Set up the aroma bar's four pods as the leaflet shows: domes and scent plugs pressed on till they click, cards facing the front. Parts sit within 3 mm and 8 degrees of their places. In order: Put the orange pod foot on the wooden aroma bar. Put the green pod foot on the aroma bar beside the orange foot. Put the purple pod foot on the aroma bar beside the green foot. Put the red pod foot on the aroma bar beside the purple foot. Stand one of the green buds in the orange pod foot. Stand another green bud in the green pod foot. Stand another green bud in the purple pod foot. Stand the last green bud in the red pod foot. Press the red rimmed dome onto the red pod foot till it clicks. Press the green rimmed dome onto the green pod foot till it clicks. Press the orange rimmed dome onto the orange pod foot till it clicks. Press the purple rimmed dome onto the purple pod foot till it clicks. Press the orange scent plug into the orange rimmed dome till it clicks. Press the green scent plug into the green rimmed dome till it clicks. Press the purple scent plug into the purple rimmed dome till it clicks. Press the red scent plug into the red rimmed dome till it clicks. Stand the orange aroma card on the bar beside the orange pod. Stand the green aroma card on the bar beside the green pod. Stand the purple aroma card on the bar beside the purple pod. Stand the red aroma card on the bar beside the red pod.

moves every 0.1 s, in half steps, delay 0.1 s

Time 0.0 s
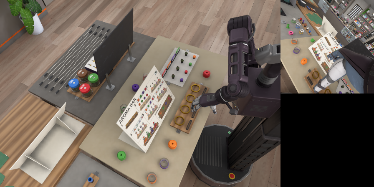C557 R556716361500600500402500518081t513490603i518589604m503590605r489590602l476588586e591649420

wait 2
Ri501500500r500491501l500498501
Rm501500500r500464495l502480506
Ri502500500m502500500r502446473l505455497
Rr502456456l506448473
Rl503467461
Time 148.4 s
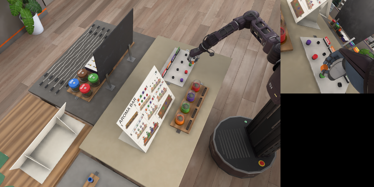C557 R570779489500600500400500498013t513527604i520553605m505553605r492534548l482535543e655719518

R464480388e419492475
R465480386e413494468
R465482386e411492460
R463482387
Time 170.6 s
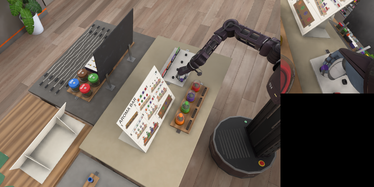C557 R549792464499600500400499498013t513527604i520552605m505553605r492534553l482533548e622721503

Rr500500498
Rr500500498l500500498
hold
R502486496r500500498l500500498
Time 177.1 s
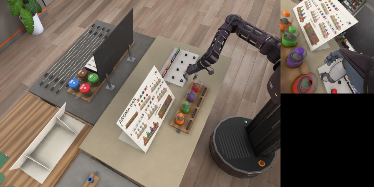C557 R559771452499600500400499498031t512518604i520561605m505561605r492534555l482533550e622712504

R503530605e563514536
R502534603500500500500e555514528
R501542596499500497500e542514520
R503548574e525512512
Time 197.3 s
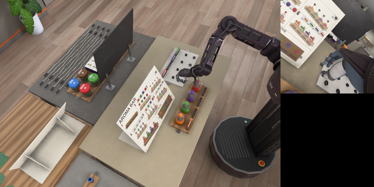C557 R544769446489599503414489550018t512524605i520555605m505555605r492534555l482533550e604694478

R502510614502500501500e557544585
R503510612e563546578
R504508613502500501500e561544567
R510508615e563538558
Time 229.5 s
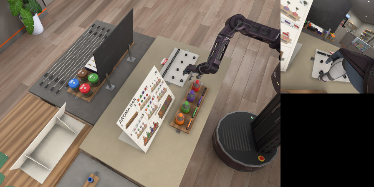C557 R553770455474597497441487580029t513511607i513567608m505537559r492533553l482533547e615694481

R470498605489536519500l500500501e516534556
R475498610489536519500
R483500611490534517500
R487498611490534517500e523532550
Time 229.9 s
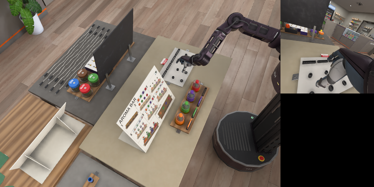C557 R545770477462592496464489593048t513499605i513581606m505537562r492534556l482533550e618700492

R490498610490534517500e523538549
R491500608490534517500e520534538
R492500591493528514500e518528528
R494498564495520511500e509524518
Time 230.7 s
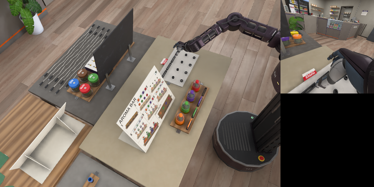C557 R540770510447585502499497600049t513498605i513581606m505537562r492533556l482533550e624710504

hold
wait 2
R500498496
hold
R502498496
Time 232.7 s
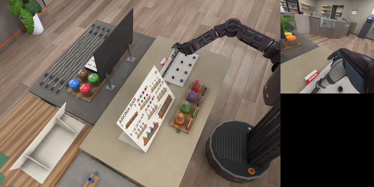C557 R535769508448585511515496599049t513498605i513581606m505537562r492533556l482533550e617710489

B539558451
B539559451
B539559451
B538557452
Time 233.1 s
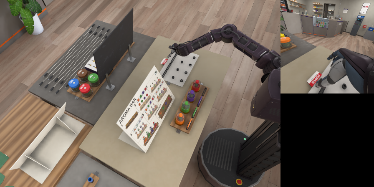C557 R531770508450585518529496596049t513498605i513581606m505537562r492533556l482533550e609710478

B537556453
B535552457
B533549460
B530545463
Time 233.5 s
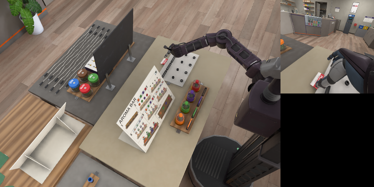C557 R526770509453585525542496591049t513498605i513581606m505537562r492533556l482533550e600710468

B525539467
B521533473
B517526479
B512519484
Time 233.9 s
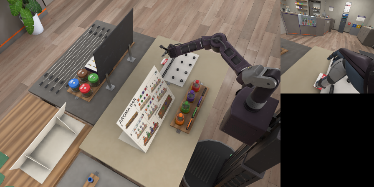C557 R523770510456585530551496586049t513498605i513581606m505537562r492533556l482533550e593710462

B507512490
hold
hold
hold
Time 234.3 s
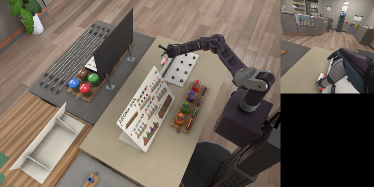C557 R522770510457585531554496584049t513498605i513581606m505537562r492533556l482533550e590710460

hold
hold
hold
hold
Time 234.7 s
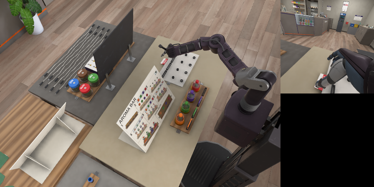C557 R523770510457585531554496584049t513498605i513581606m505537562r492533556l482533550e590710460

hold
R503522499
R505548503
R507576503500502500500
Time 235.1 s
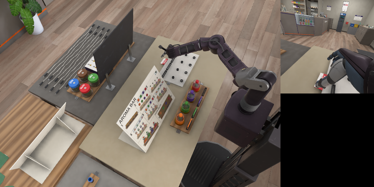C557 R523773510457585531553496584049t513498605i513581606m505537562r492533556l482533550e590711460

R511588505e490566498
R509578504500502500500e495566496
R506554501e500550496
R504528497e499528497
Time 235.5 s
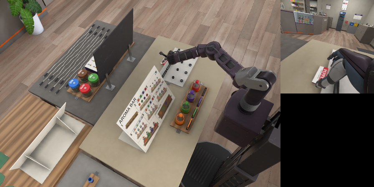C557 R524789512458585531555497584049t513498605i513581606m505537562r492533556l482533550e588722459

Re500514500
R501500498
hold
hold
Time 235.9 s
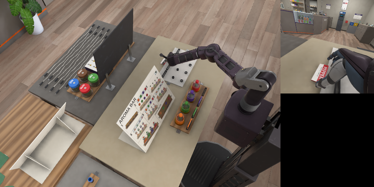C557 R525791512457585531555497584049t513498605i513581606m505537562r492533556l482533550e588726459

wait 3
R501496498
hold
hold
R501498498
hold
hold
R497514496
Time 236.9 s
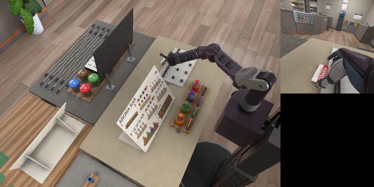C557 R525791512457585531555497584049t513498605i513581606m505537562r492533556l482533550e588726459

R493526497
R491528496
R495520496
hold
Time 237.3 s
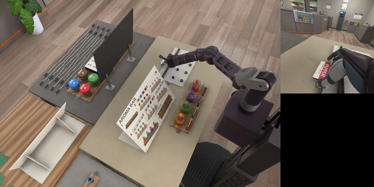C557 R523796512457585531555497584049t513498605i513581606m505537562r492533556l482533550e586729458

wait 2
Rt500504500i500496500
hold
Rt500504500
Rt500504500i500497500
Rt500504500i500496500
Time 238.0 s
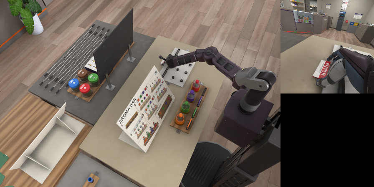C557 R524797512457585531555497584043t513502605i513577606m505537562r492533556l482533550e586730457

hold
Rt500503500i500496500
Rt500502500i500498500
Rt500507500i500493500m500500498r500500498l500500499
Rt500512500i500489500m500500497l501500498
Rr500500497
Rt501513500i501488500m500500497l501500498
Rr500500498l500500498
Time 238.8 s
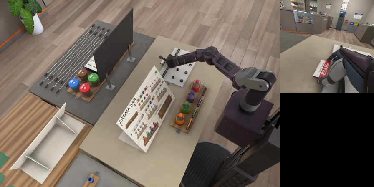C557 R524797512457585531555497584037t512505605i512573606m505537560r492533553l483533548e586730457

Rm500500497r500500498l500500498
Rr500500498l500500498
R499496497
R499474497m500500498r500500498l500501498
R499448497
R502420496e517448515
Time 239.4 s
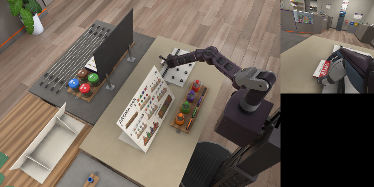C557 R523795512457585531555497584037t513506605i513574606m505537556r492533550l482533545e586729458

R501402498m500500498r500501498l500501499e520438514
R499408497
R499432497
R499464497
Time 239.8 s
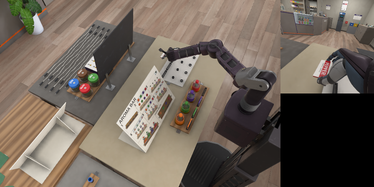C557 R523778512457585531555497584037t513506605i513574606m505537554r492534548l482535544e590718460

R501486498m500501499r499501499l500501499
hold
hold
B501502495
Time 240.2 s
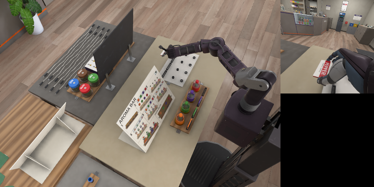C557 R523773512457585531555497584037t513506605i513574606m505538552r491535547l482536543e591716461

B505507482
B511513464
B516519449
B518523440
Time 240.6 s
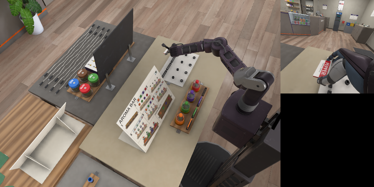C557 R531773516460585534561497580037t513506605i513574606m505538552r491535547l482536543e594716461

B518524438
B517521443
B513516457
B508509474
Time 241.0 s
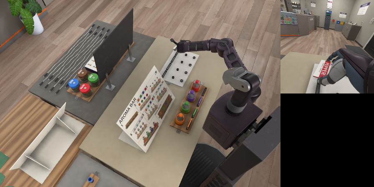C557 R549773524466585541573496568037t513506605i513574606m505538552r491535547l482536543e602716458

hold
hold
hold
hold
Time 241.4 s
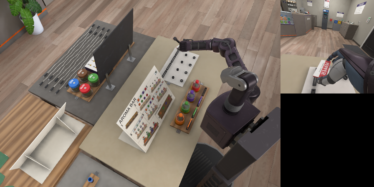C557 R554773525467585542575497566037t513506605i513574606m505538552r491535547l482536543e605716458

hold
hold
hold
R502476496
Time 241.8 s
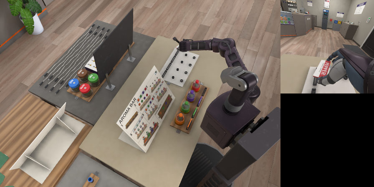C557 R553773525467585542575497566037t513506605i513574606m505538552r491535547l482536543e605716458

R502452496
R499426497
R501414498e510456498
R501422498e506452496
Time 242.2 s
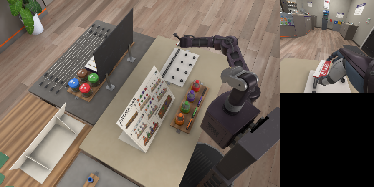C557 R553763525467585542575497566037t513506605i513574606m505538552r491535547l482536543e606712458

R502446496e499460497
R499472497
R499490497
hold
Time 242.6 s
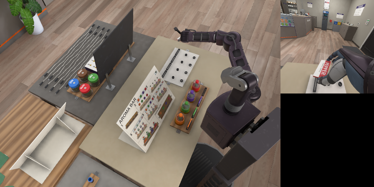C557 R553753525467585542575497566037t513506605i513574606m505538552r491535547l482536543e607704457

hold
B498504500
B494514499
B489525498
B488529498
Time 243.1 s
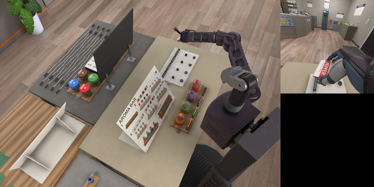C557 R553754524467585541575497566037t513506605i513574606m505538552r491535547l482536543e606704455

B491522499
hold
hold
hold
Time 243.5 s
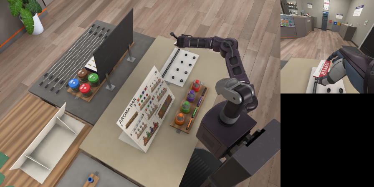C557 R547752513468585542575496566037t513506605i513573606m505538552r491535547l482536543e601704447

hold
hold
hold
hold
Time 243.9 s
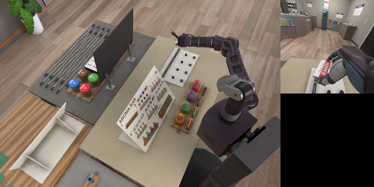C557 R548753515468585542575497566037t513506605i513573606m505538552r491535547l482536543e602704447

hold
hold
hold
hold
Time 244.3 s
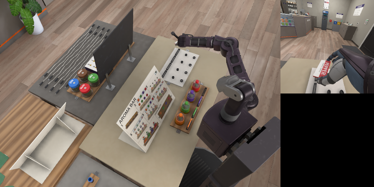C557 R548753515468585542575497566037t513506605i513573606m505538552r491535547l482536543e602704447

hold
hold
B497498500
B487494500
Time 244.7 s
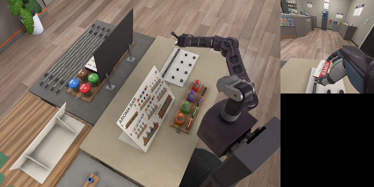C557 R548753515468585542575497566037t513506605i513573606m505538552r491535547l482536543e602704447

B473488501
R506492492 B461482502
B452478502
B447476501
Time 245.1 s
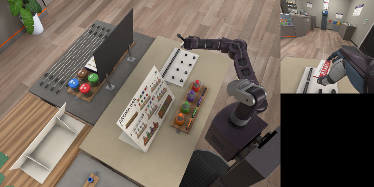C557 R560753508468585542575496566037t513506605i513573606m505538552r491535547l482536543e612704442

B447476501
B450477502
B458481502
B469486501
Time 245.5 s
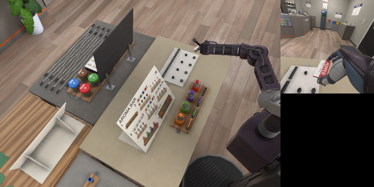C557 R580753496467585541575497566037t513506605i513573606m505538552r491535547l482536543e632704430

B484492500
hold
hold
hold
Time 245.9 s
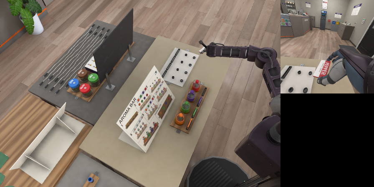C557 R586753493467585542575497566037t513506605i513573606m505538552r491535547l482536543e640704425

hold
hold
hold
hold
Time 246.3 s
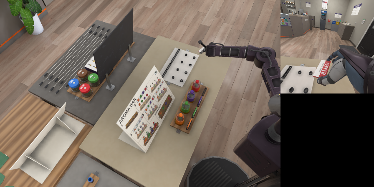C557 R586753493467585541575497566037t513506605i513573606m505538552r491535547l482536543e640704425

hold
hold
hold
R501508487493490492500
R502518481484478483500
